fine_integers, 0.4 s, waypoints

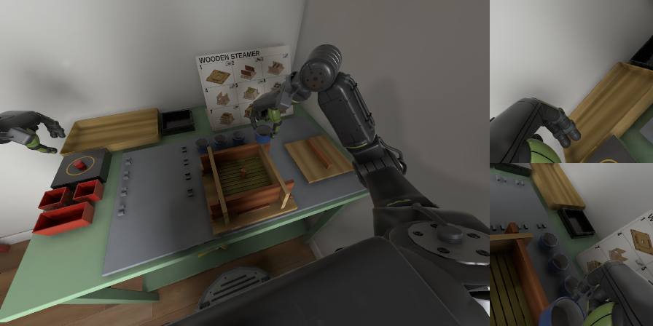R 458 -211 185, 0 -1 -100, 83 55 0, 30, tips 15 15 124, 15 77 126, 6 45 63, -10 43 56, -22 42 51. L 592 359 194, 32 9 -94, -93 19 -30, 32, tips 15 -23 125, 24 -71 125, 6 -70 125, -10 -40 66, -22 -39 60. Base. Head -19 51. Camera 95 -25 521, 60 -21 -77, -33 -94 0
45797,-21111,18493,14822,27586,-170,3042,1524,1539,12427,1450,7704,12554,603,4459,6293,-1001,4318,5584,-2188,4169,5070,59199,35891,19368,-18128,21660,-2081,3192,1458,-2343,12468,2365,-7053,12545,580,-7017,12471,-999,-4023,6571,-2155,-3869,5986,0,0,0,-3345,8824

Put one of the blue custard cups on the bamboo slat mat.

42895,-16774,17064,12379,28923,-33,1563,1575,3191,12226,1707,6000,12245,603,4410,6328,-1040,4276,5582,-2141,4145,5091,59223,35935,19355,-18126,21660,-2080,3235,1463,-2347,12472,2360,-7103,12506,582,-7080,12479,-1004,-4031,6529,-2108,-3917,5949,5,0,0,-3329,8822
